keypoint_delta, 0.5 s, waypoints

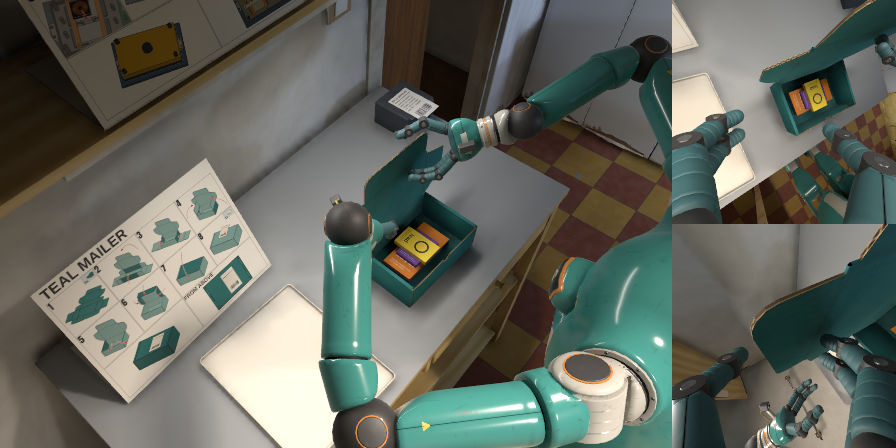R 140 899 858, -94 34 -4, 34 89 -32, 79, tips 0 -49 145, 12 47 147, -12 47 147. L 45 935 652, 15 88 44, 88 -32 34, 87, tips 0 52 145, 12 -52 147, -12 -52 147. Base. Camera 2008, -1 80 60, 100 1 0

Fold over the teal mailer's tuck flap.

R500499502498497500502505497t500501500i500500500m500500500 L458473569545479471543485549t500499500i500500500m500500500 B500500500
